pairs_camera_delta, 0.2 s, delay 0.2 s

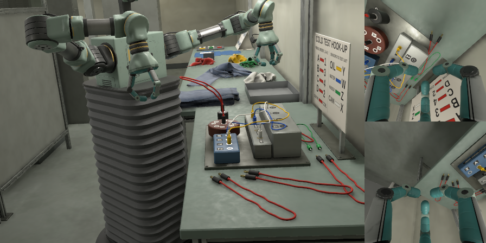R -98 -69 1212, 22 97 8, 97 -23 5, 22, tips 0 -19 133, 17 10 133, -17 9 133. L 378 -242 1651, 16 96 23, 46 -28 84, 32, tips 0 25 132, 20 -12 132, -21 -12 132. Base. Camera 561, -8 -95 -29

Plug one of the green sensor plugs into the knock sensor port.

R: position x=+0 y=+0 z=+0 grip=+1 thumb thumb_x=+0 thumb_y=+1 thumb_z=+0 index index_x=+0 index_y=+0 index_z=+0 middle middle_x=+1 middle_y=+0 middle_z=+0 | L: position x=+47 y=+88 z=+58 rotation rx=+0.3 ry=-20.1 rz=-1.5 grip=+2 thumb thumb_x=+0 thumb_y=+1 thumb_z=+1 index index_x=+2 index_y=-1 index_z=+1 middle middle_x=-1 middle_y=-1 middle_z=+1 | base forward=+0 left=+0 turn_left=+0.0
